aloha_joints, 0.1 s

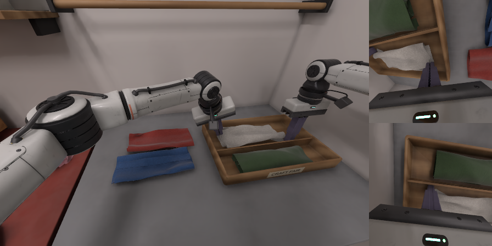R joints 103 42 -113 54 106 -88 0, 571 -404 19, -6 -1 -100, -16 99 0, 0. L joints 91 -4 -89 58 81 -65 70, 605 -138 32, 34 -32 -88, -3 94 -35, 2. Torso joints 207. Base. Camera 157 0 410, 80 0 -60, 0 -100 0
[1.584, -0.070, -1.561, 1.010, 1.410, -1.127, 1.214, 0.02, 1.799, 0.726, -1.968, 0.939, 1.857, -1.542, 0.004, 0.00, 0.207, 0.000, 0.000, 0.000]

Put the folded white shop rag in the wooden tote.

[1.585, -0.071, -1.562, 1.008, 1.409, -1.128, 1.216, 0.02, 1.796, 0.723, -1.970, 0.936, 1.854, -1.542, 0.004, 0.00, 0.207, 0.000, 0.000, 0.000]
